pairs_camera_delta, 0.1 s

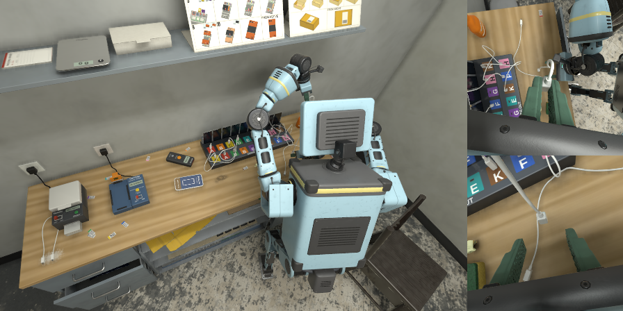R 396 -4 1455, -24 7 97, 96 -11 25, 55. L 367 -284 1169, 36 57 74, 2 78 -62, 10. Base. Camera 2036, 6 -62 -78

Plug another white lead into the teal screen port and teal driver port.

R: position x=-4 y=-2 z=+15 rotation rx=-0.2 ry=-0.4 rz=-0.5 grip=-7 | L: position x=+0 y=+0 z=+0 grip=-10
